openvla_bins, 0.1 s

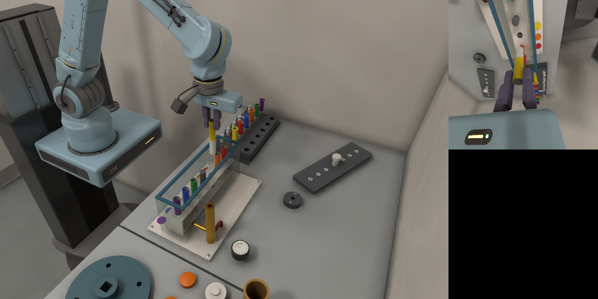R -36 -65 752, 0 79 62, -89 -28 36, 15. Camera 1464, 0 -79 -62

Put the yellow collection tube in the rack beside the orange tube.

127 140 136 128 129 129 36
